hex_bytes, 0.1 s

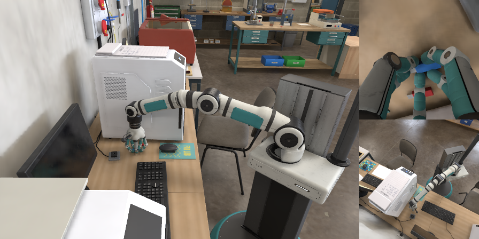R -219 845 1145, 0 100 -1, -13 1 99, 19, tips 0 -14 147, 20 -9 145, 11 20 145, -8 14 146, -22 -7 146. Camera 859, 1 49 87, 100 -2 0

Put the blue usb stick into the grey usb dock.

7FF7F97EC8017FF773FA480080080081380980F80A80280F8008008007F77F4802
